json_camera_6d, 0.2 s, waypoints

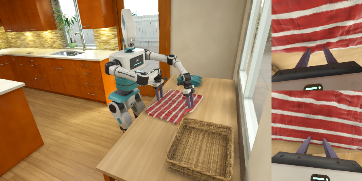R 230 70 1586, 16 92 36, -60 38 -70, 55. L 468 130 1413, 24 93 29, 61 -38 70, 56. Base. Camera 1558, -8 -90 -42
{"right": {"position": [0.230, 0.070, 1.586], "rotation": [0.781, 0.108, -0.616, -0.604, 0.382, -0.699], "gripper": 0.055}, "left": {"position": [0.468, 0.130, 1.413], "rotation": [-0.758, -0.013, 0.652, 0.608, -0.377, 0.699], "gripper": 0.056}, "base": [0.000, 0.000, 0.000]}

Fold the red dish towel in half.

{"right": {"position": [0.231, 0.079, 1.591], "rotation": [0.781, 0.107, -0.616, -0.604, 0.383, -0.699], "gripper": 0.055}, "left": {"position": [0.469, 0.139, 1.417], "rotation": [-0.759, -0.012, 0.651, 0.607, -0.377, 0.700], "gripper": 0.056}, "base": [0.000, 0.000, 0.000]}
